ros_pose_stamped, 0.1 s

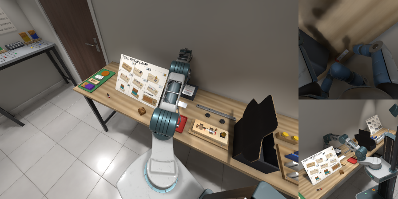R 480 -595 60, 9 -16 -98, 45 -87 18, 82, tips 0 -125 137, 29 0 158, 0 -23 98, -54 0 158. Base. Camera 3 115 699, 53 -41 -74, -61 -79 0
pose: {position: {x: 0.4797, y: -0.5953, z: 0.0598}, orientation: {x: 0.968, y: 0.235, z: 0.023, w: 0.087}}
gripper: {position: 0.0822}
thumb: {thumb_x: 0.0000, thumb_y: -0.1246, thumb_z: 0.1369}
index: {index_x: 0.0285, index_y: 0.0000, index_z: 0.1575}
middle: {middle_x: 0.0000, middle_y: -0.0235, middle_z: 0.0984}
ring: {ring_x: -0.0536, ring_y: 0.0000, ring_z: 0.1577}
base: {forward: 0.0000, left: 0.0000, turn_left: 0.000}

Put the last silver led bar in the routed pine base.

pose: {position: {x: 0.4765, y: -0.5980, z: 0.0546}, orientation: {x: 0.968, y: 0.235, z: 0.024, w: 0.087}}
gripper: {position: 0.0819}
thumb: {thumb_x: 0.0000, thumb_y: -0.1261, thumb_z: 0.1354}
index: {index_x: 0.0282, index_y: 0.0000, index_z: 0.1574}
middle: {middle_x: 0.0000, middle_y: -0.0232, middle_z: 0.0985}
ring: {ring_x: -0.0541, ring_y: 0.0000, ring_z: 0.1573}
